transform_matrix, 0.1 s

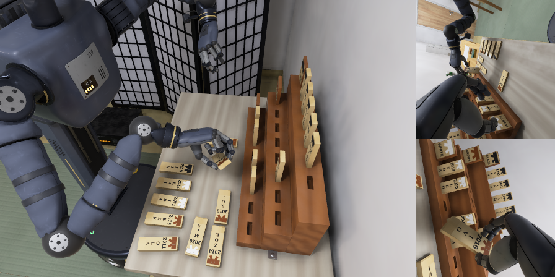R 545 -53 955, 67 -17 -72, 57 74 35, 30, tips 15 24 124, 23 69 125, 6 69 125, -10 42 56, -22 42 51. L 407 303 997, 54 -6 -84, 10 99 0, 44, tips 15 -17 124, 24 -76 125, 7 -76 125, -9 -40 66, -21 -39 59. Base. Camera 708 -489 1585, -27 60 -76, 93 36 -5
right matrix: -0.474 0.569 0.672 0.545 0.645 0.744 -0.175 -0.053 -0.599 0.351 -0.720 0.955; gripper: 0.030; thumb: 0.015 0.024 0.124; index: 0.023 0.069 0.125; middle: 0.006 0.069 0.125; ring: -0.010 0.042 0.056; little: -0.022 0.042 0.051
left matrix: -0.839 0.100 0.535 0.407 0.083 0.995 -0.055 0.303 -0.538 -0.002 -0.843 0.997; gripper: 0.044; thumb: 0.015 -0.017 0.124; index: 0.024 -0.076 0.125; middle: 0.007 -0.076 0.125; ring: -0.009 -0.040 0.066; little: -0.021 -0.039 0.059
base: 0.000 0.000 0.000

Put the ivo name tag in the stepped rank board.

right matrix: -0.457 0.463 0.759 0.559 0.558 0.814 -0.160 -0.041 -0.692 0.351 -0.631 0.975; gripper: 0.015; thumb: 0.018 0.055 0.113; index: 0.021 0.054 0.120; middle: 0.005 0.054 0.119
left matrix: -0.838 0.100 0.536 0.407 0.083 0.995 -0.055 0.303 -0.539 -0.002 -0.843 0.997; ring: -0.009 -0.040 0.065
